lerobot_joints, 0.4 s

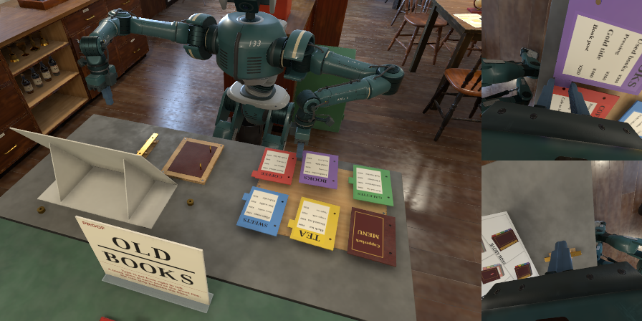R joints 114 63 -107 93 -79 95 -70, 466 -370 173, -1 0 -100, -99 -14 1, 0. L joints 72 88 -80 137 84 -85 -29, 291 324 50, 0 0 -100, 98 20 0, 29. Torso joints 341. Base. Camera 1203 509 820, -67 -31 -67, -42 91 1
{"right_j1.pos": 114.4, "right_j2.pos": 62.8, "right_j3.pos": -106.6, "right_j4.pos": 92.6, "right_j5.pos": -78.6, "right_j6.pos": 95.1, "right_j7.pos": -69.6, "right_grip.pos": 0, "left_j1.pos": 72.2, "left_j2.pos": 87.6, "left_j3.pos": -80.2, "left_j4.pos": 137.0, "left_j5.pos": 83.6, "left_j6.pos": -85.2, "left_j7.pos": -29.0, "left_grip.pos": 26, "t1.pos": 340.8, "forward.pos": 0.0, "left.pos": 0.0, "turn_left.pos": 0.0}

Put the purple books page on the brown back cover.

{"right_j1.pos": 114.3, "right_j2.pos": 62.9, "right_j3.pos": -106.7, "right_j4.pos": 92.6, "right_j5.pos": -78.7, "right_j6.pos": 95.0, "right_j7.pos": -69.7, "right_grip.pos": 0, "left_j1.pos": 76.8, "left_j2.pos": 65.6, "left_j3.pos": -82.0, "left_j4.pos": 135.7, "left_j5.pos": 83.3, "left_j6.pos": -91.2, "left_j7.pos": -9.8, "left_grip.pos": 0, "t1.pos": 341.8, "forward.pos": 0.0, "left.pos": 0.0, "turn_left.pos": 0.0}
